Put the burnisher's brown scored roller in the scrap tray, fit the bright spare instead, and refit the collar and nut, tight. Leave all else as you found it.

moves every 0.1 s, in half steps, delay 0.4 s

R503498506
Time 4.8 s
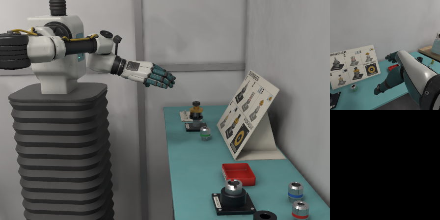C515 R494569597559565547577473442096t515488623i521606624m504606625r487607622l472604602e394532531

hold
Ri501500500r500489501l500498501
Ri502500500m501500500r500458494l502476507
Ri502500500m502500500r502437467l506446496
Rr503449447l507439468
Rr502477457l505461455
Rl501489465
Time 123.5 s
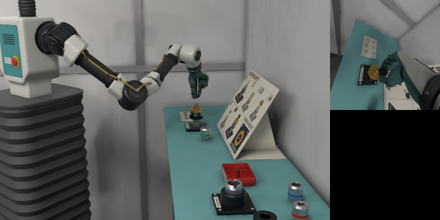C515 R533604690501600500528500596027t515526624i524568626m507568625r489543556l478542551e468585624

R497502500500498500500t500505498m500498499
Rt500505499i500497499r500499501l500500501
Rt501509498i500496499m500497499
Rt501514497i499493498m500495498
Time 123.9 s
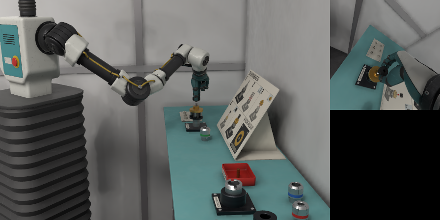C515 R533608692500600500511500599028t515525624i523569626m507568625r490543557l478541552e469584627

Rt502519496i499491498m499492498r500501499l501500499
hold
R496494498t501516496r500501498l500501499
Rt500512497i499492498m500494498l500501499
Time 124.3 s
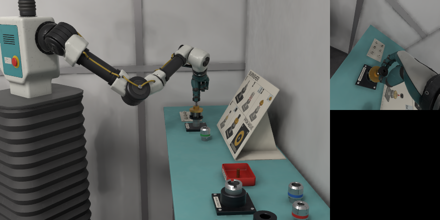C515 R533608692500600500510500599027t515526624i524568625m507568625r490542558l478541553e469584628

Rt500509498i499494499m501496499
Rt500506498i499495499m501497499
Rt500505499i499496499m500498499r500500501l501499501
R497498500t500503499i499497499m500499499r500499502l501499502
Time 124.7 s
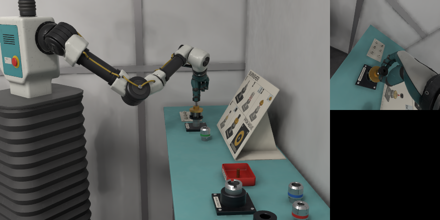C515 R533608692500600500511500599026t516527624i524568625m506568626r490543556l478542551e469584627

R496502498r500499503l501499503
R496506498t500506499m500498500r500499503
R496508498t500511498i499495499m500496499r500500501l500500501
R497508500t501515496i499493498m500494498r500500499l500500499
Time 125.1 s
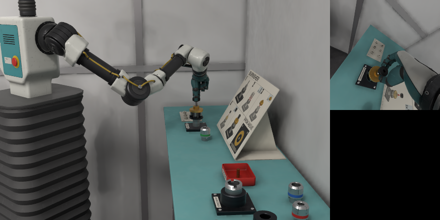C515 R533608692500600500511500599028t516525624i524568625m506568625r490543557l479541552e469584627

R497508500i499492498r500501497l500501498
R497508500t501512497i499493498
Rm500495498r500501498l500501498
Ri499493499
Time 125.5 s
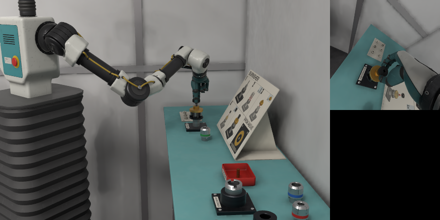C515 R533610691500600500511500599027t515526624i524568625m506568625r490542559l478541554e469585627

hold
Rt501513497i499492498m500494498
Ri499492498
R497496500499504499500t501511497i499493498m500495498r500500499
